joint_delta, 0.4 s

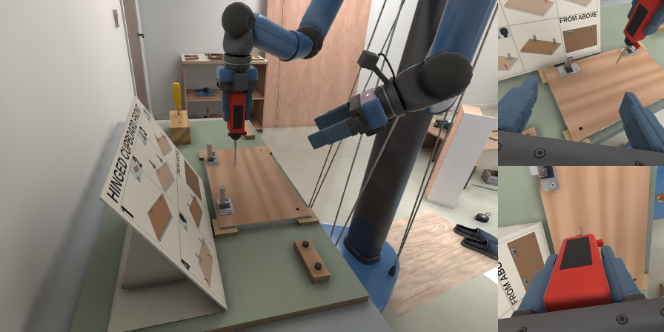R joints -27 31 76 -1 -108 -58, 556 20 229, 0 -1 -100, -99 10 0, 46. L joints 34 -9 119 52 -90 116, 461 257 268, 62 -53 -57, -65 -76 0, 94. Torso joints 819. Base. Camera 806 695 483, -35 -80 -49, -92 38 4

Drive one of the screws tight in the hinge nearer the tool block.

R495498508498495504490 L508498502505495495500 B490430502
